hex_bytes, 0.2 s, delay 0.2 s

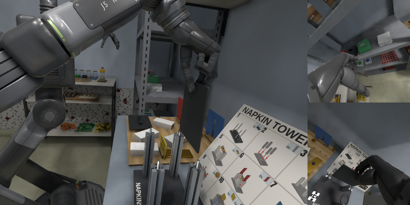R 104 69 380, 7 100 -5, 99 -6 13, 0, tips 15 40 125, 24 54 125, 6 55 125, -10 43 56, -22 42 51. L -325 -1 1278, 0 100 0, -89 0 -46, 96, tips 15 12 123, 21 -106 124, 4 -106 125, -13 -107 122, -28 -104 102. Base. Camera 399, 3 30 95, 100 -9 0

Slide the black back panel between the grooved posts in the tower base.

800800800800800800FF88008008008008008008008008008008008008008008007FE8047FF800800800000800800800800800800800800800800800800800800800800800800
